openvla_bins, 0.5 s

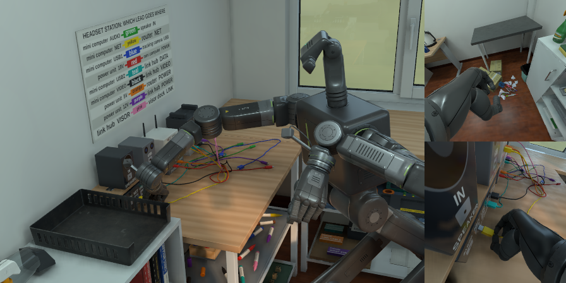R -238 227 1824, -35 80 49, 48 -30 83, 0, tips 16 39 107, 19 53 109, 6 44 65, -10 42 58, -21 41 52. L 185 187 1201, -35 83 43, 19 -39 90, 7, tips 17 -31 107, 18 -62 108, 6 -43 74, -10 -40 66, -22 -39 60. Base. Camera 907, -6 -92 -38

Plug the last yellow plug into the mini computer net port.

127 122 127 130 127 130 0 129 130 126 129 126 126 128 128 128 128 128 128 128 128 128 128 128 128 128 128 128 17 128 128 128 128 128 128 128 128 128 128 128 128 128 128 128 128 128 128
